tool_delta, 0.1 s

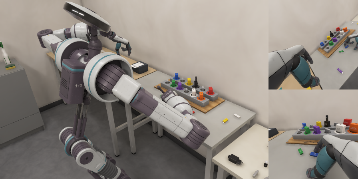R 152 989 1516, -38 77 52, 81 0 59, 47, tips 21 12 153, 21 104 155, 8 54 93. L -143 683 1769, 0 100 1, -92 0 -38, 37, tips 21 -18 153, 21 -97 154, 9 -55 93. Base. Camera 1008, -5 50 87, 100 9 0

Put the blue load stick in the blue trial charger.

R504500495500500500493t501506491i501493489m500500500 L500500500500500500499t500500500i500499501m500501500 B500500500
